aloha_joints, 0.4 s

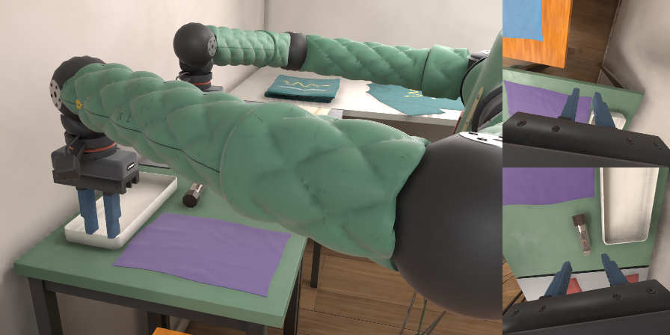R joints 92 13 -81 97 92 -99 -17, 704 162 926, 0 0 -100, 98 19 0, 56. L joints -48 106 52 107 100 -88 -59, 684 547 921, 0 0 -100, 100 3 0, 26. Torso joints 490. Base. Camera 289 1051 1283, 28 -87 -40, -95 -32 2
[-0.845, 1.854, 0.900, 1.864, 1.750, -1.542, -1.027, 0.24, 1.600, 0.226, -1.414, 1.685, 1.609, -1.729, -0.295, 0.51, 0.490, 0.000, 0.000, 0.000]

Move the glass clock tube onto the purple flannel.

[-0.845, 1.853, 0.899, 1.862, 1.750, -1.541, -1.030, 0.24, 1.588, 0.221, -1.422, 1.685, 1.596, -1.720, -0.292, 0.51, 0.490, 0.000, 0.000, 0.000]
